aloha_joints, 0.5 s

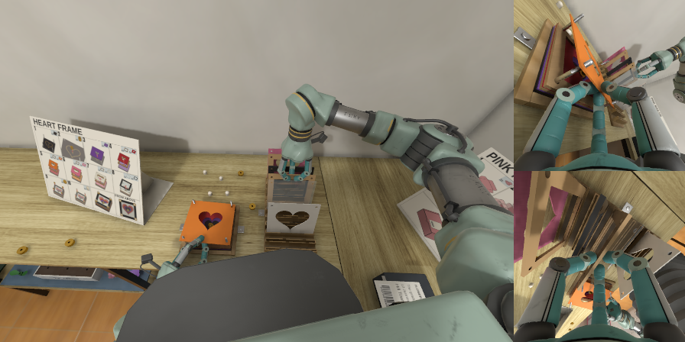R joints 72 38 -75 98 -139 121 29, 487 -196 158, -10 2 -99, -97 21 10, 12, tips 0 -14 147, 12 7 147, -12 7 146. L joints -24 26 -19 112 -47 16 -127, 364 110 57, 79 -61 -5, 5 -1 100, 3, tips 0 11 147, 7 -5 146, -6 -5 146. Torso joints 388. Base. Camera 100 -14 668, 64 -11 -76, -17 -98 0
[-0.417, 0.451, -0.338, 1.949, -0.812, 0.272, -2.216, 0.02, 0.000, 0.011, 0.147, 0.007, -0.005, 0.146, -0.006, -0.005, 0.146, 1.254, 0.663, -1.303, 1.707, -2.432, 2.106, 0.506, 0.08, 0.000, -0.014, 0.147, 0.012, 0.007, 0.147, -0.012, 0.007, 0.146, 0.388, 0.000, 0.000, 0.000]

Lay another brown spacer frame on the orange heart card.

[-0.516, 0.521, -0.306, 2.022, -0.795, 0.235, -2.167, 0.08, 0.000, 0.014, 0.146, 0.011, -0.007, 0.147, -0.011, -0.007, 0.147, 1.254, 0.663, -1.303, 1.706, -2.432, 2.106, 0.505, 0.04, 0.000, -0.012, 0.146, 0.011, 0.007, 0.146, -0.005, 0.003, 0.146, 0.388, 0.000, 0.000, 0.000]
